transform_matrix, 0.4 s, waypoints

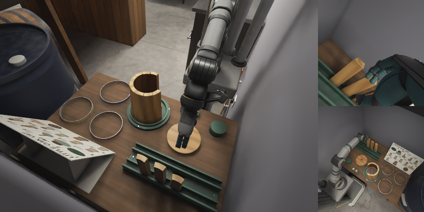R 625 44 1077, -5 0 -100, 100 -1 -5, 32, tips 13 17 104, 20 61 105, 5 61 105. Base. Camera 895 71 1557, -57 -25 -78, -42 91 2
matrix: 0.007 0.999 -0.053 0.625 1.000 -0.007 0.002 0.044 0.002 -0.053 -0.999 1.077; gripper: 0.032; thumb: 0.013 0.017 0.104; index: 0.020 0.061 0.105; middle: 0.005 0.061 0.105
base: 0.000 0.000 0.000

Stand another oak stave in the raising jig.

matrix: 0.000 1.000 -0.027 0.719 1.000 0.000 0.000 0.068 0.000 -0.027 -1.000 1.015; middle: 0.006 0.061 0.105
